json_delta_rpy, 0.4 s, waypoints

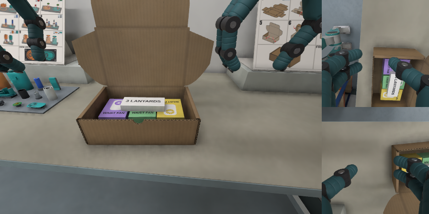R 404 -140 201, 0 1 -100, 5 100 1, 54, tips 0 -36 145, 12 35 146, -12 36 146. L 422 217 201, 0 0 -100, 100 -1 0, 39, tips 0 29 145, 12 -27 146, -12 -28 147. Base. Head 0 33. Camera 197 0 252, 84 0 -55, 0 -100 0

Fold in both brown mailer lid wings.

{"right": {"position": {"x": 8.8, "y": 1.3, "z": 3.2}, "rotation": {"roll": -0.1, "pitch": 0.0, "yaw": 8.5}, "grip": 0.38, "thumb": {"thumb_x": 0.0, "thumb_y": 5.0, "thumb_z": 0.0}, "index": {"index_x": 0.0, "index_y": -4.0, "index_z": 0.0}, "middle": {"middle_x": 0.0, "middle_y": -5.0, "middle_z": 0.0}}, "left": {"position": {"x": 23.8, "y": -0.6, "z": 11.0}, "grip": 0.32, "thumb": {"thumb_x": 0.0, "thumb_y": 0.6, "thumb_z": -0.1}, "index": {"index_x": 0.0, "index_y": -0.4, "index_z": 0.1}, "middle": {"middle_x": 0.0, "middle_y": 0.0, "middle_z": -0.2}}, "head": {"pan": -0.4, "tilt": -0.7}}
